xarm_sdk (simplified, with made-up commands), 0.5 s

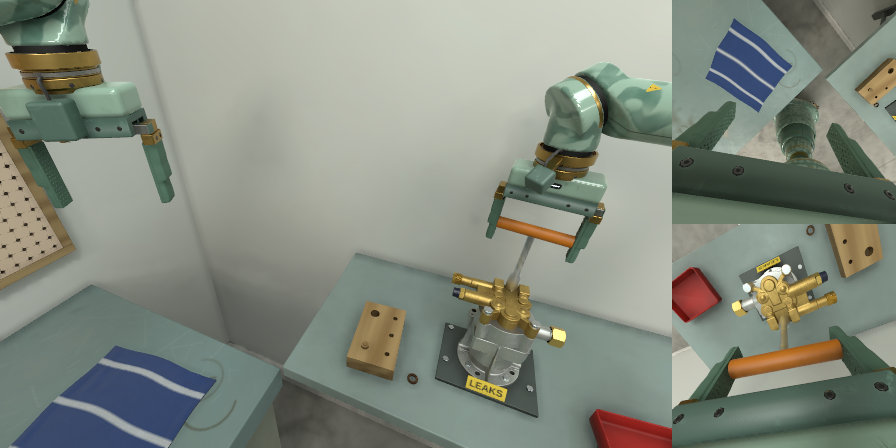R 521 -361 1120, 0 0 -100, 65 76 0, 104. L 516 221 1239, 0 0 -100, 0 -100 0, 110. Base. Camera 149 -10 1412, 84 -9 -54, -11 -99 0
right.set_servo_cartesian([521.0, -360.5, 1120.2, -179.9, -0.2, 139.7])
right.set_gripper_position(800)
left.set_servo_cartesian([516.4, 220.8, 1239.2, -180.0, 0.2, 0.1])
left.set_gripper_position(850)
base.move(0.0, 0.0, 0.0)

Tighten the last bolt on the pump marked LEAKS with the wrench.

right.set_servo_cartesian([520.8, -360.4, 1118.1, -179.9, -0.2, 122.6])
right.set_gripper_position(721)
left.set_servo_cartesian([516.3, 221.0, 1239.2, -180.0, 0.2, 0.1])
